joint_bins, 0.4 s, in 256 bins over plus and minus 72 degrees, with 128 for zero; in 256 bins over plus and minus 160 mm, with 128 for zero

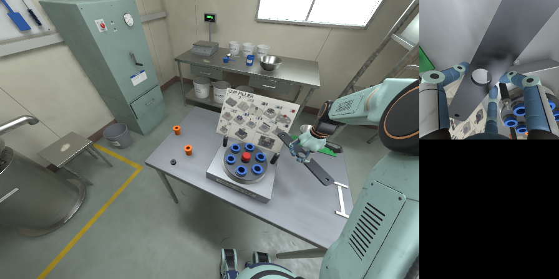R joints 21 24 97 3 51 -137, 460 -182 160, 0 -1 -100, -41 91 -1, 47, tips 0 -47 147, 14 19 142, -15 19 142. Torso joints 260. Base. Camera 52 216 706, 66 5 -75, 7 -100 0

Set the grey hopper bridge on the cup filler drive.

111 121 126 125 136 120 58 128 129 127 129 128 129 128 128 128 128 128 128 128
